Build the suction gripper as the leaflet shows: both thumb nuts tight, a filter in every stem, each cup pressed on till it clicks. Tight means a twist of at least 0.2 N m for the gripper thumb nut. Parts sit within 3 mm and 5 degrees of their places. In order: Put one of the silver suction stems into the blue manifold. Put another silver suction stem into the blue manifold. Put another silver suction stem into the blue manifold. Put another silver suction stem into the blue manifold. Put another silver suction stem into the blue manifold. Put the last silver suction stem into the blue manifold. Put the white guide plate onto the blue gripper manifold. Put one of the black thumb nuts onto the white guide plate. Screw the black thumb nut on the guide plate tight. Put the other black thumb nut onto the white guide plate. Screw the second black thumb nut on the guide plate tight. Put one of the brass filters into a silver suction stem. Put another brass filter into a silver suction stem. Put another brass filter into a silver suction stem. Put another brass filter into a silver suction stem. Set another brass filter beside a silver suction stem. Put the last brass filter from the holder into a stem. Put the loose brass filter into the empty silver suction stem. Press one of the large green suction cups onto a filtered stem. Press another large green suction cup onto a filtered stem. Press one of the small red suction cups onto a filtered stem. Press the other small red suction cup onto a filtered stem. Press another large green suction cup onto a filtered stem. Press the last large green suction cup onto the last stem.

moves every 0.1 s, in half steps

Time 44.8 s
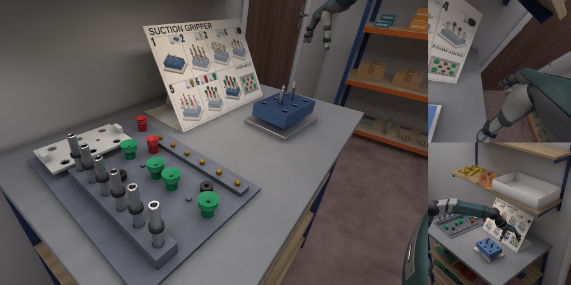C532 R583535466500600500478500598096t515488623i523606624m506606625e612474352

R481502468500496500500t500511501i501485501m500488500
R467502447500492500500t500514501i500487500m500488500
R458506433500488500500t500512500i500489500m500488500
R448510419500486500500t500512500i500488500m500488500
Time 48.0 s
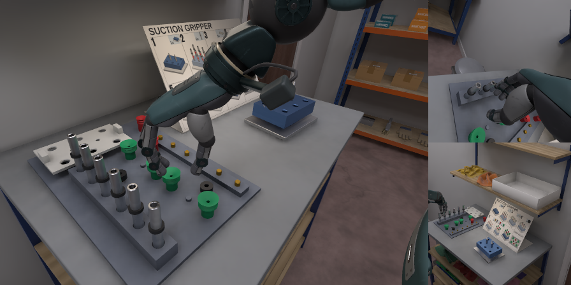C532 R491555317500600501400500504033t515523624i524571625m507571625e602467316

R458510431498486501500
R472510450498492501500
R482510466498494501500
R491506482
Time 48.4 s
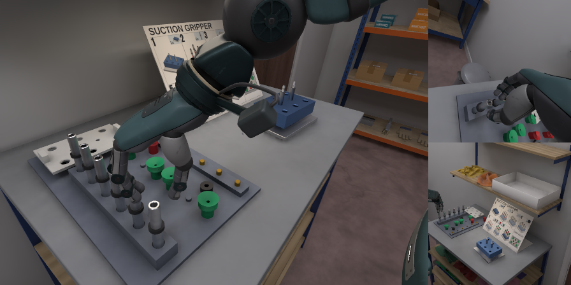C532 R485557308500600500400500498033t515523624i524571625m507571625e595468314

hold
R499500498
hold
R501502498t500505500i500495500m500495500
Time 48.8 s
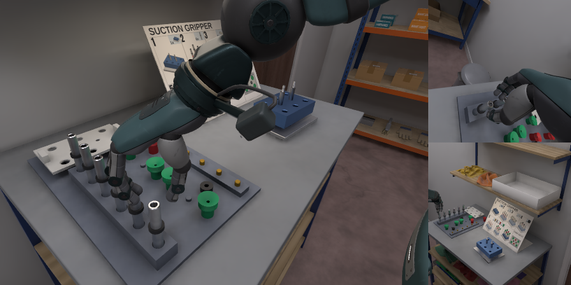C532 R485557308500600500400500498033t515523624i524571625m507571625e595469314

R501510496
R502522493500498500500t500505500i500495500
R502534493t500505500i500495500m500495500
R501538498t500504500i500495500m500495500
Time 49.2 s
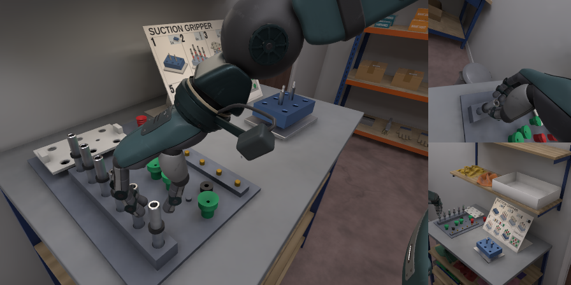C532 R486562307500600500400500497019t515530625i524564625m507564625e593469314

R502532499t500504500i500495500m500495500
R500522500t500505500i500495500m500495500
Rt500505500i500495500m500495500
R500504500t500505500i500495500m500495500
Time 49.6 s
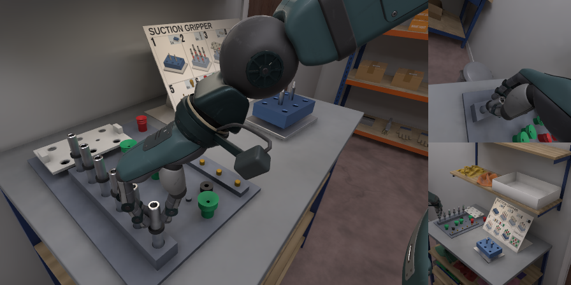C532 R485566307500600500400500497010t515534625i524558626m507559626e591470314

Rt500501500i500498500m500499500
Rt500505498i499498499m500498499
Rt501510497i499497499m499497498
Rt501512496i499496498m499495498
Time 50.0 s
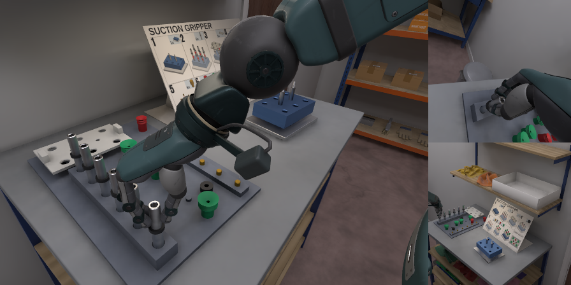C532 R486566307500600500400500497009t515535625i524558626m506559625e591470314

hold
R500492500t501511497i499494498m500494498
R500484500
R500470500
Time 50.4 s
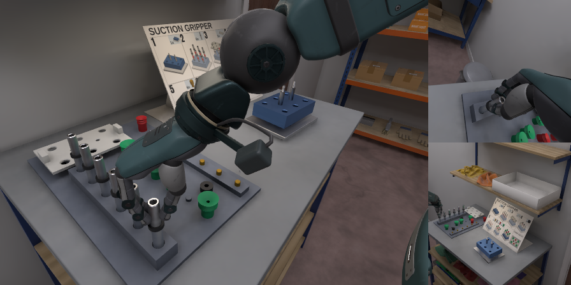C532 R486564307500600500400500497008t516535625i524557625m506558626e592470314

R502460501
R504460507
R511466516500502500500
R522476533500508500500
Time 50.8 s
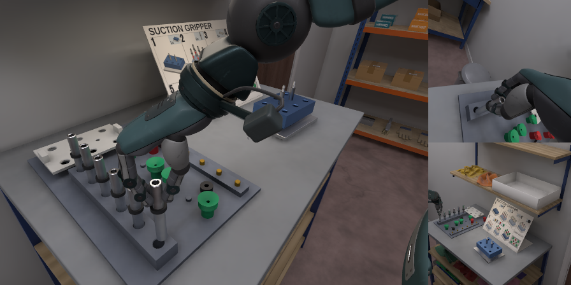C532 R487556309500600500400500498008t516535625i524557625m506558626e596468314

R535482552500512500500
R549486571500516500500
R559488585500520500500
R563490592500522500500
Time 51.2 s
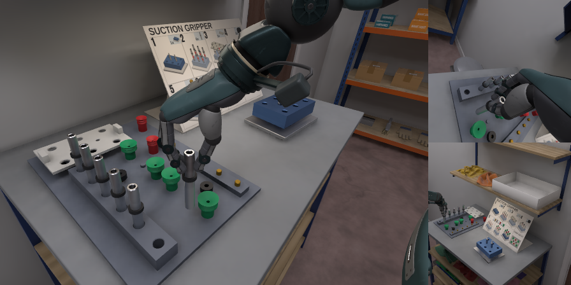C532 R497554323499600500401500511008t516535625i524557625m506558626e606466316

R564490596502524499500
R563490599501524498500
R565492600501526498500
R565494600502528499500
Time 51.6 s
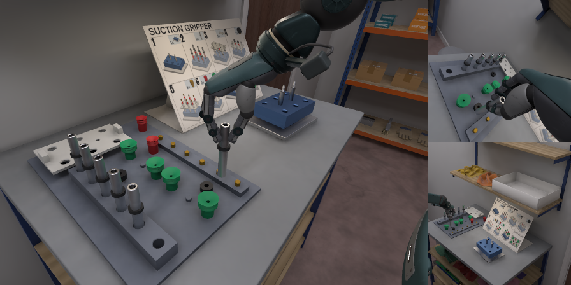C532 R510552342500600500404500528008t516535625i524557625m506558626e616465316

R568494602502528499500
R568492602502528499500
R566492602501530498500
R568494602499530498500
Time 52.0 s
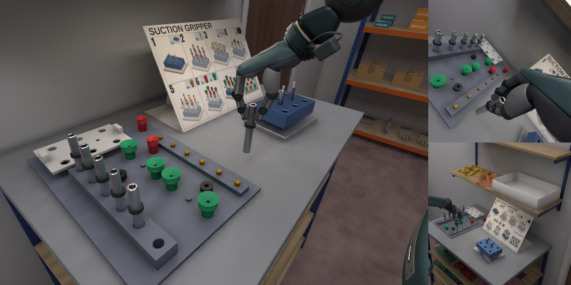C532 R522551359499600500411500545008t516535625i524557625m506558626e623465313

R568494602502530499500
R568492602502530499500
R568492604502532499500
R570494603501532498500
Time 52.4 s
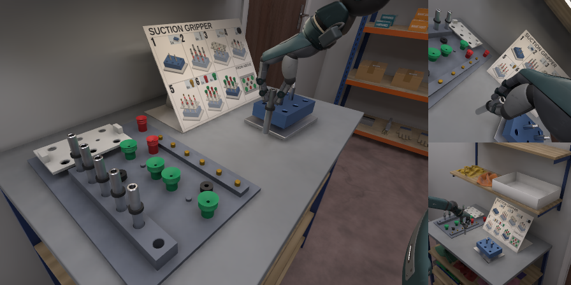C532 R536549380499600500424500565008t516535625i524557625m506558626e624465312

R570494603501530498500
R570492603502530499500
R572492602502530499500
R572494601502528499500
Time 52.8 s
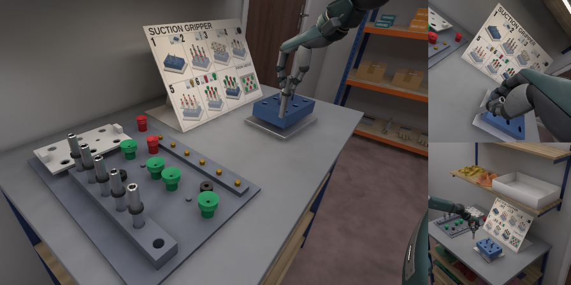C532 R549548400499600499439500580008t516535625i524557625m506558626e621465313

R572496601501528498500
R572496601501526498500
R572494601502526499500
R568496595502524499500
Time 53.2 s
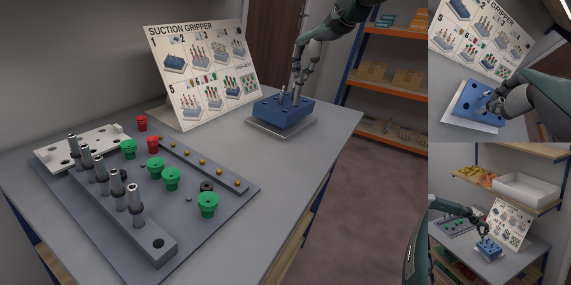C532 R562547419500600499455500589008t516535625i524557625m506558626e618465320

R564498588502522499500
R553500572502516499500
R543500557502512499500
R532500539502508499500
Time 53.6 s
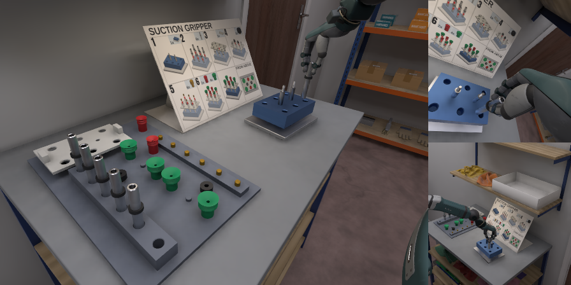C532 R572547432500600500465500594008t516535625i524557625m506558626e615466327

R522502527500506500500
hold
hold
R502500501502500499500
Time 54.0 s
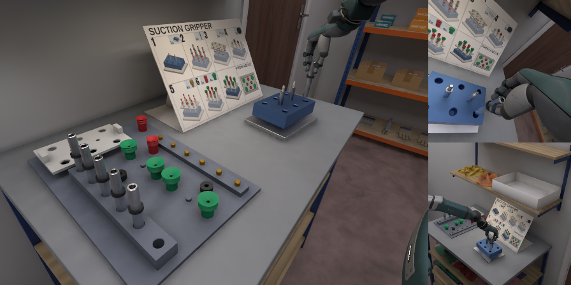C532 R574547434500600500467500594008t516535625i524557625m506558626e615466330

Rt500511497m500494497
hold
R500500500
R501506498
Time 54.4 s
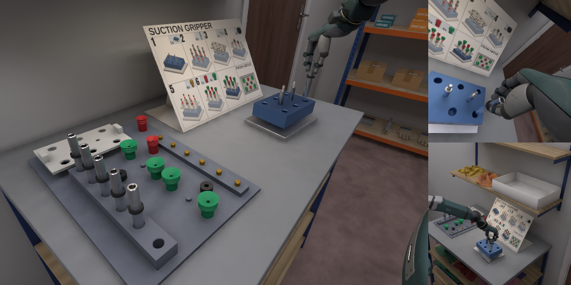C532 R574547434500600500467500594008t515535625i524557625m507558625e615466330

R503514495
R503520495
R501524498
R500530500
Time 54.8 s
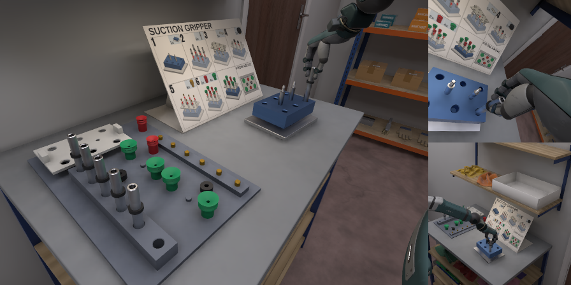C532 R574552434500600500467500594008t515535625i524557625m507558625e615466330

R500532500
R500530500
R500522500
R500512500
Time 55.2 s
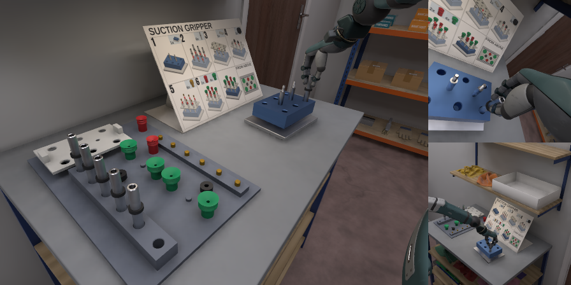C532 R574557434500600500467500594008t515535625i524557625m507558625e614467332

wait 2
Rt500506498i499498499m500497498
Rt499500500i500499500m500499500
R500500500t500498500i500502500m500502500
Rt500496500i500504500m500504500
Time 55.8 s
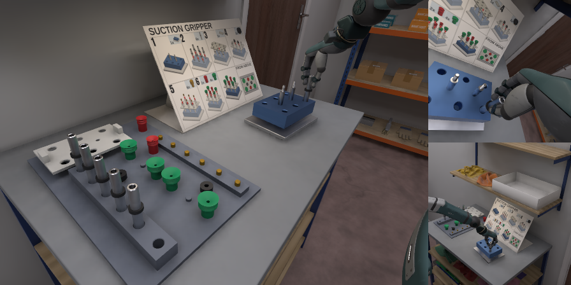C532 R574557434500600500467500594010t515533625i524558626m507559626e614467332

Rt500490500i501511500m500511500
Rt500488500i500513500m500512500
Rt500492500i500509500m500508500
Rm499502500
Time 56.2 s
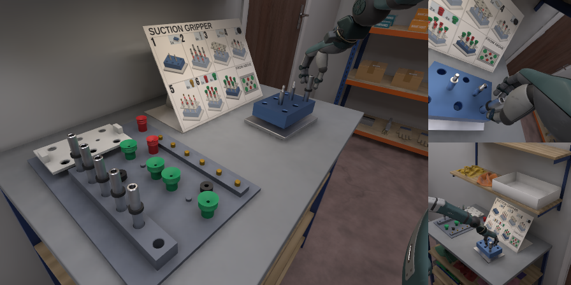C532 R574557434500600500467500594034t515522625i524571625m506571625e614467332

Rt500500499
hold
R500496500t500501500
R500492500
R500484500
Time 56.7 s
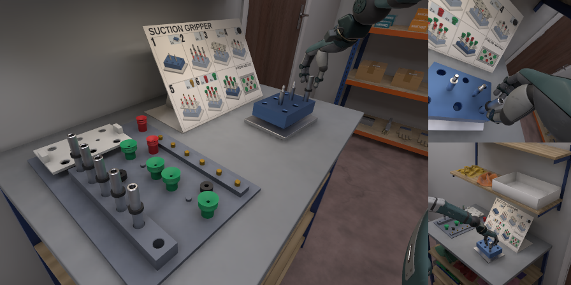C532 R574556434500600500467500594032t515523625i524571625m506570625e614467332

R500474500
R500466500
R497460497
R488466487500496500500
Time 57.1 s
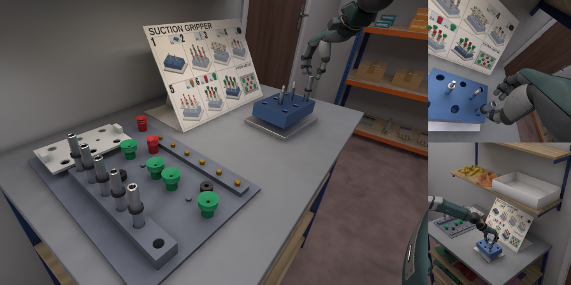C532 R574549433500600500467500594032t515523625i524571625m506570625e615466330

R475478472500492500500
R460490453500488500500
R444498434498482501500
R433502423498478501500
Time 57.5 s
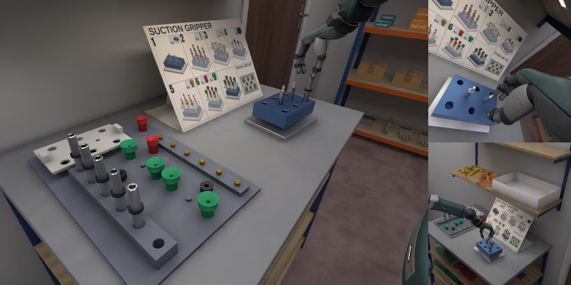C532 R565547423500600500457500590032t515523625i524571625m506570625e616465324

R427504417500476500500
R424504413500474500500
R421506410498474501500
R421508410498472501500
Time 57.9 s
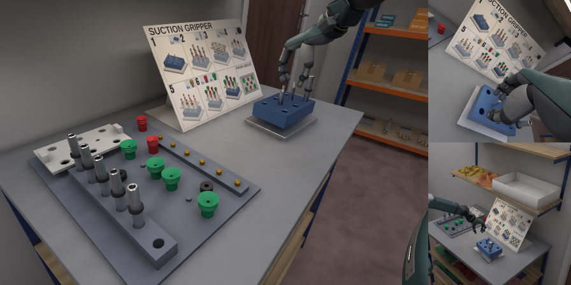C532 R551548406500600500441500581032t515523625i524571625m506570625e618465317

R420508408498472501500
R422508405498472501500
R422508405498472501500
R422506407501470502500
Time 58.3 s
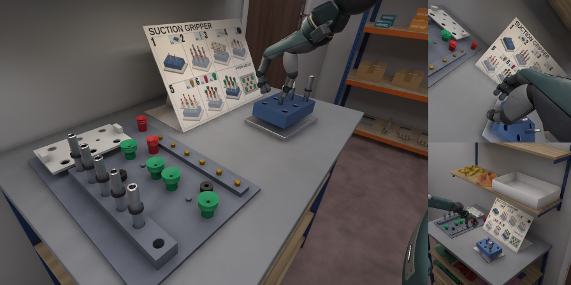C532 R536550388501600500426500567032t515523625i524571625m506570625e620465315

R420506406501470502500
R421508404498472501500
R421508404498472501500
R422508405498472501500
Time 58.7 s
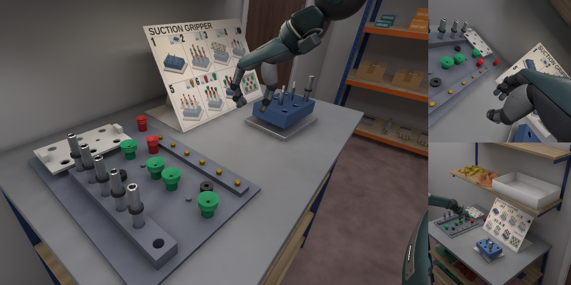C532 R521551370501600500414500551032t515523625i524571625m506570625e618465316

R422508405499472502500
R421508404499472502500
R423506403499474502500
R424506405498474501500
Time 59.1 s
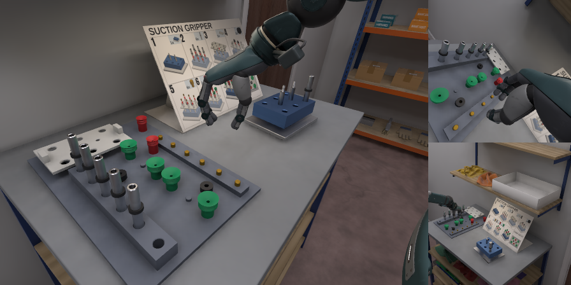C532 R506553352500600500406500533032t515523625i524571625m506570625e612465318

R424508405498474501500
R424508405498476501500
R425506402499478502500
R426506404499478502500
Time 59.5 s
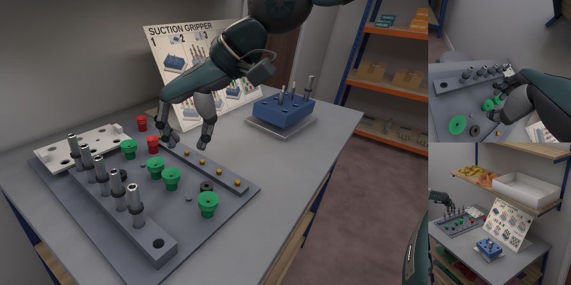C532 R491554334500600500401500517032t515523625i524571625m506570625e601467318

R429508408499480502500
R435508416498482501500
R445508428498486501500
R458508445501490502500
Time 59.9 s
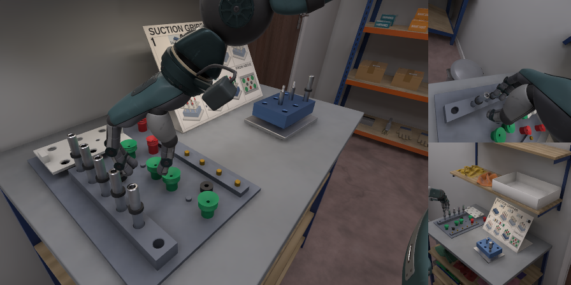C532 R479556319501600500400501505032t515523625i524571625m506570625e590470316

R473508464501492502500
R485506477
hold
hold
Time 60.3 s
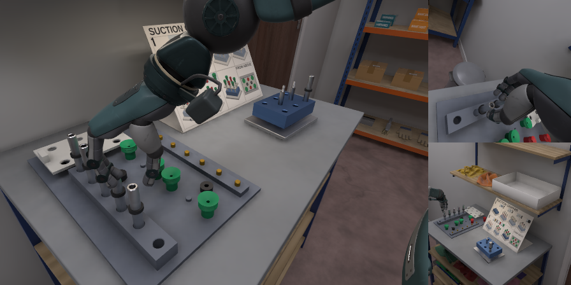C532 R476557315500600500400500503032t515523625i524571625m506570625e587472315

hold
hold
R502512499t500506500i500494500m500495500
R502524499
R500534500t500506500m500495500
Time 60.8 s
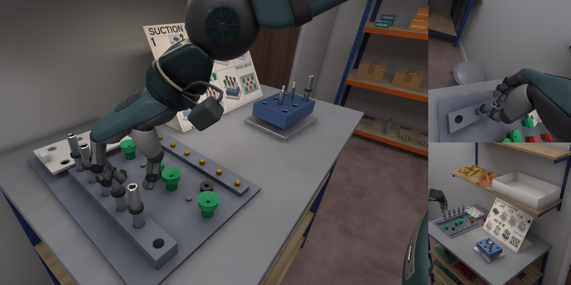C532 R476559315500600500400500503025t515527625i524567626m506567626e586472315

R500538500t500505500i499494500m500494500
R500532500t500505500i500494500m500495500
R500522500t500505500i500494500m500494500
R500510500t500505500i500494500m500494500
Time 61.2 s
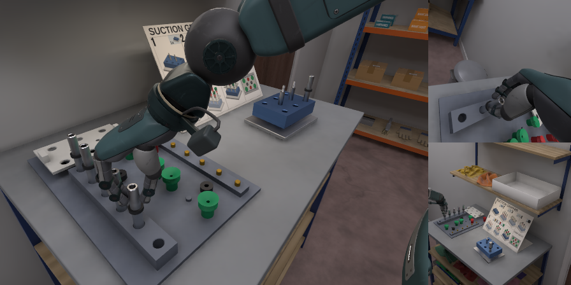C532 R476565315500600500400500503012t515533625i524560626m506561626e584473315

Rt500506500i500494500m500494500
Rt500501499m500500499
Rt500506498i499498499m500498498
R500502500t501510496i499497498m500496497
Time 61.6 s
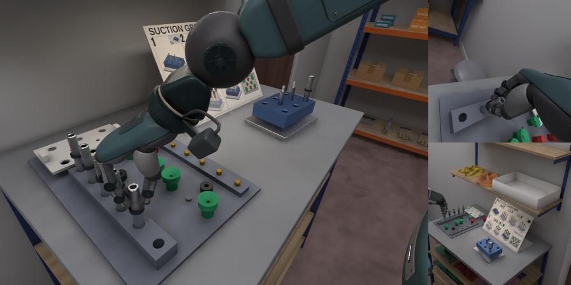C532 R476566315500600500400500503009t515533625i524557626m506559625e584473315

Rt501512496m500495498
R500498500t501509498m500496499
R500492500
R500482500t501507498
